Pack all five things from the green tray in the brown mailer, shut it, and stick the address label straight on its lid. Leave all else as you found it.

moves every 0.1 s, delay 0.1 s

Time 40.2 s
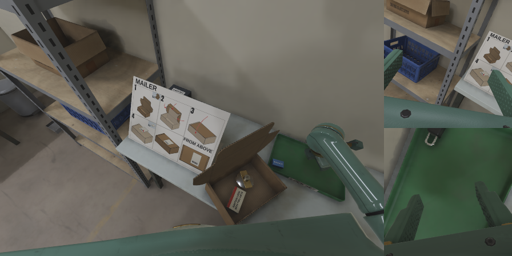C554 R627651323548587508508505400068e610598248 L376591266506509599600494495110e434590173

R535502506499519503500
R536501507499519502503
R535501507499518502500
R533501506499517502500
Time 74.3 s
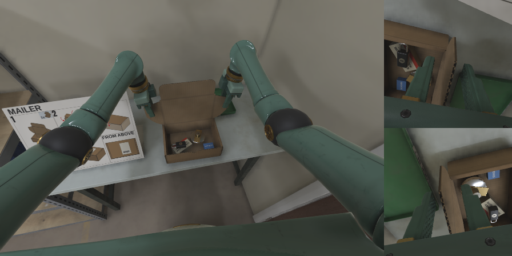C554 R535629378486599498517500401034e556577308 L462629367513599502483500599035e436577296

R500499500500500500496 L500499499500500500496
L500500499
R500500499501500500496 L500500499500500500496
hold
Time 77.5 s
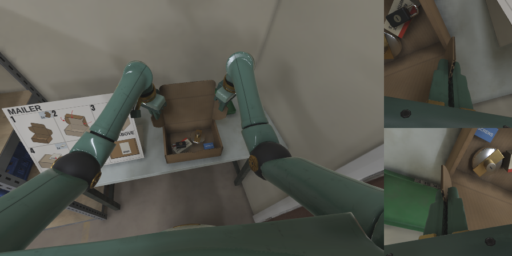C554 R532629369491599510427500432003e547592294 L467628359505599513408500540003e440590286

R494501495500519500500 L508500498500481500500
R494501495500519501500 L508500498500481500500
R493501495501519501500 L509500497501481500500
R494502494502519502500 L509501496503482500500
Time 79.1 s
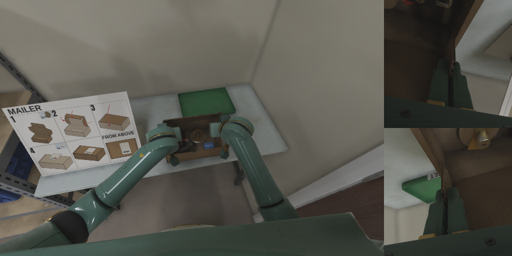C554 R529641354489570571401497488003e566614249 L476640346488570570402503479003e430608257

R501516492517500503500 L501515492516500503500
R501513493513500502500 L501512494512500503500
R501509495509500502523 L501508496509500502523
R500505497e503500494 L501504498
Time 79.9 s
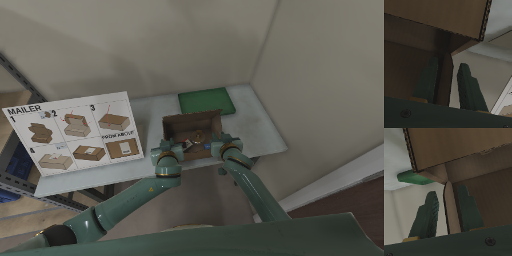C554 R529647351486550585401496486026e569614240 L477646343485550585402504480026e428610252

R501492493498496499500 L502490493501507503500
R501488488496494499500 L503484489501511506500
R501484486495492499500 L503479486501514508503e475493500
R502484488494490498500 L502478487501516508500e471490503
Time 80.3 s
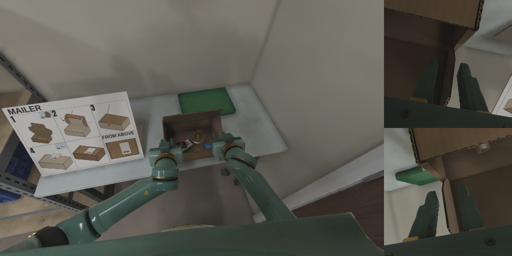C554 R529643347481554582402496480026e577613240 L478641339492549587400498492026e421608251

R504486492493489498496 L500479490501516508505e471488505
R505488496493488498500 L498480494501516509500e470486508
R506489499493488497500 L496481497501517509505
R507491502493488498496 L494481498500517509500
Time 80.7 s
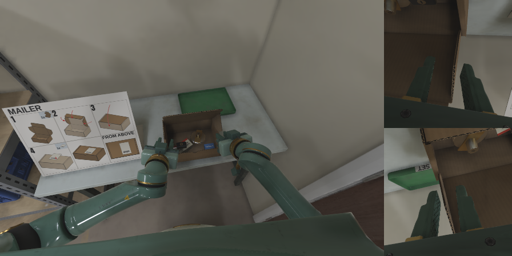C554 R531637344471562573406497465022e590609247 L478632335507548588402485516039e408602254

R508493505493488498500 L494482498500516509505
R508494507493488498497 L494482498501516509500
R507494508492488498500 L495482498501517508505
R506494509492488498497 L495483498501517508500
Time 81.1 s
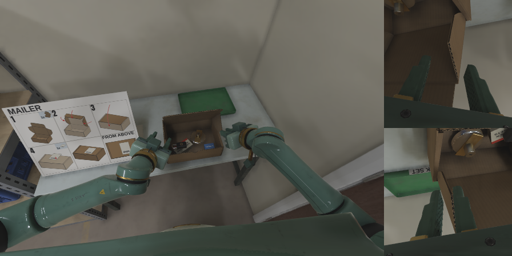C554 R534635346463569562412496452015e599604255 L475625334520549585410474536044e399595257

R504495511493488498500 L496483499501517508505
R503496514493488498500 L498482499501517509500e479469514
R501496516493489498497 L499483500501517509500
R499496519493489498500 L500483501500516509500
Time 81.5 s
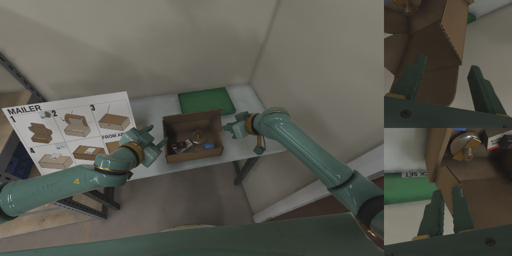C554 R536633352455577545423492437008e604595271 L474617333536551578428461558054e387580263

R497498522493489498500 L501484501500516508500
R496498524493489498500 L502483501501517508500
R496498525493488498497 L503484501501517509500
R495498525493488498500 L505484502500517509500
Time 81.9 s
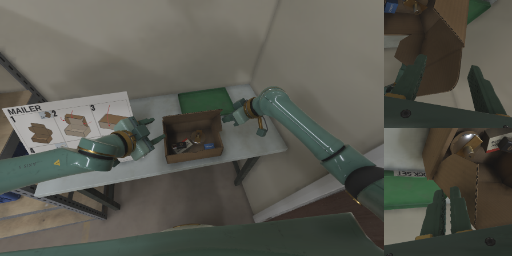C554 R534633360451582531433488427008e600592282 L474611334546555570447454571054e383572267

R495497525493489498500 L506484503500517509500
R496498522494491498500 L506484503500516508500
R497498519495492498500 L506485502501515507500
R498499513497494498500 L505488502501512506500
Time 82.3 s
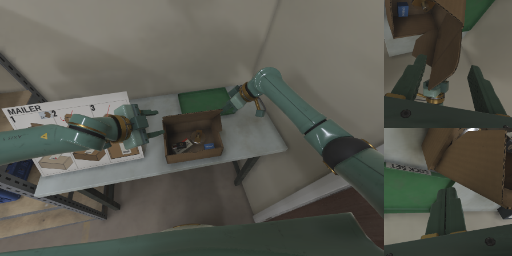C554 R532632371450586513446481418000e587583299 L477604335554562557475447581054e382557275

R498498509498496499500 L503492501500508505500
R499499504499498499500 L502495500500504502500
hold
hold
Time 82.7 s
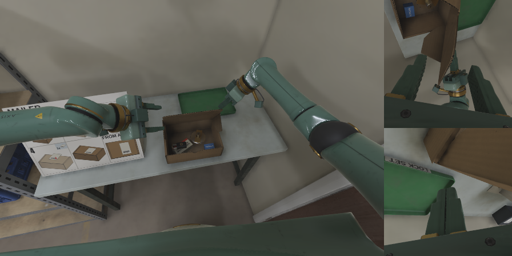C554 R532632375451587507451479416000e583581302 L478601335557564552486446583054e382552277

hold
L505504506498500500496
L511509512497500500487
L516514515497500500500
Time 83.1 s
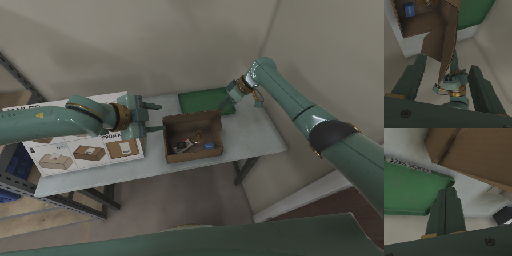C554 R532632375451587508450479416000e583581303 L479602337557565551486447584041e385553280

L517517515498499500495e520507518
R500499500 L515516513
L512513510
L507507505
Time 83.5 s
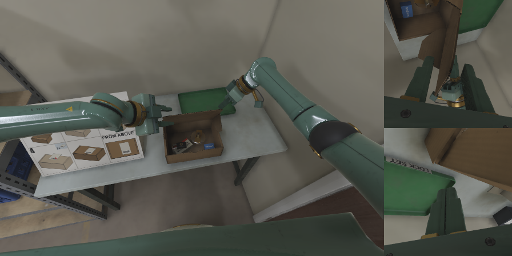C554 R532632375451587507450479416000e583581302 L485608343556566549485449585036e391555285

hold
hold
L499500499500500500464
hold
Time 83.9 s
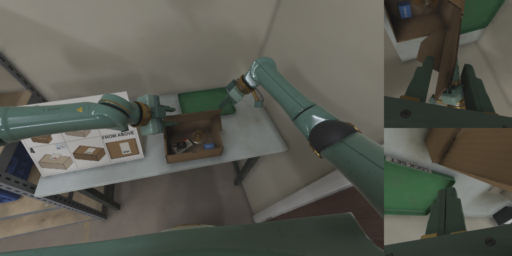C554 R532632375451587507450479416000e583581303 L487610344556566550485449585036e393557287

hold
L500499500
L500500500501500501500
L500501498506500501500
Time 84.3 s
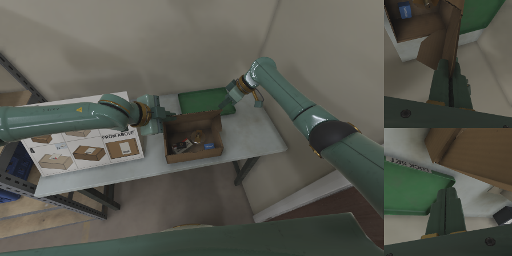C554 R532632375451587507450479416000e583581303 L487610344556566550485449585002e393557286

L501502496511500502500
L501504494515500503500
L501505495518500503500
L501505495519500503500
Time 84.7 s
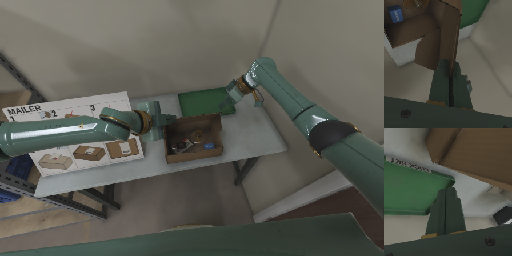C554 R532632375451587507450479416000e583581303 L487611343554559560487435575002e392563283

L501505496519500503500
L501505497520500503500
L501506496520500503500
L501506496520500503500
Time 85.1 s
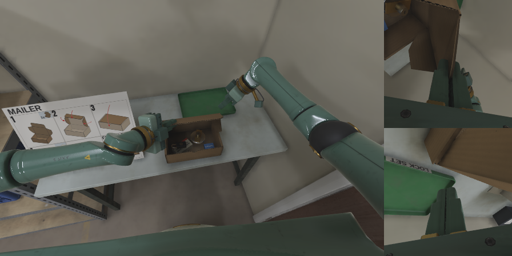C554 R532632375451587507450479416000e583581302 L487614341552541575491415552002e393579273

L501506497520500504500
L501506498519500504500
L500506498519499503500e509521483
L500506498519499503500
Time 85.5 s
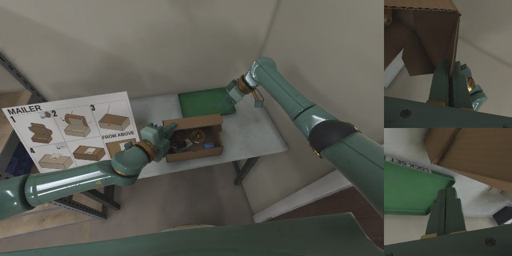C554 R532632375451587507450479416000e583581303 L488617340551524582495405531002e395586266

L500506498520499504500
L500507499520500504500
L500507500519500504500
R500501499 L500507500519500504500
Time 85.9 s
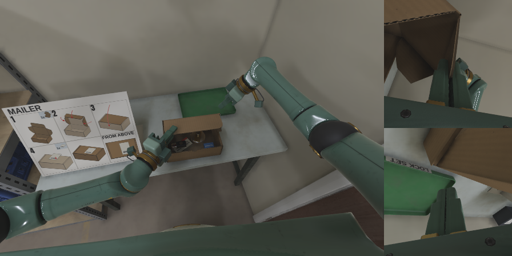C554 R532632375451587507450479416000e583581303 L488620340551500586500400500002e400595259

R501502499 L500507500519499504500
R501503499 L500507501519499504500
R501503499500499500500 L500506502519499504500
R501503499 L500506502518499504500
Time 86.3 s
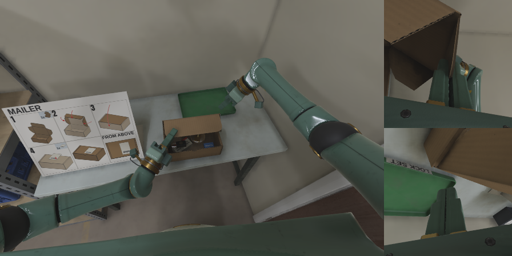C554 R532633375451587507451479415000e583581302 L487623340551478583505404472002e407599260

R501502499 L500506502518500504500
R501502499 L500506503517500503500
R500501500 L500505501513500503500
R494500501 L501503496504500502500
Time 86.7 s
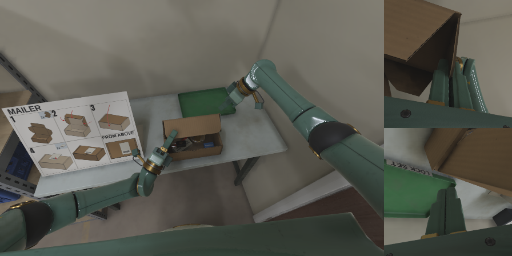C554 R532634374451587507451479415000e583581302 L487626341552463577508413452002e414601262

R487499501 L502502491495500500500
R479502494 L502503486490500499500
R472506487 L503505483488500498500
R465510483 L503507481488500498500
